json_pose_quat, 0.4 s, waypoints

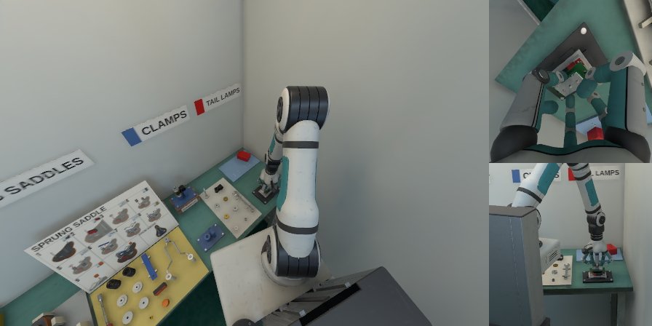R 444 -173 914, 2 -1 -100, 95 30 2, 34, tips 0 -23 147, 26 -9 108, 15 19 148, -17 23 147, -26 -9 109. Base. Camera 14 156 1738, 60 -25 -76, -39 -92 0
{"arm": {"position": [0.444, -0.173, 0.914], "rotation": [0.011, 0.590, 0.808, 0.003], "gripper": 0.034, "thumb": [0.000, -0.023, 0.147], "index": [0.026, -0.009, 0.108], "middle": [0.015, 0.019, 0.148], "ring": [-0.017, 0.023, 0.147], "little": [-0.026, -0.009, 0.109]}, "base": [0.000, 0.000, 0.000]}

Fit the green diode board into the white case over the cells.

{"arm": {"position": [0.443, -0.173, 0.905], "rotation": [0.012, 0.592, 0.806, 0.003], "gripper": 0.032, "thumb": [0.000, -0.021, 0.146], "middle": [0.013, 0.017, 0.147], "ring": [-0.016, 0.023, 0.147], "little": [-0.026, -0.008, 0.109]}}
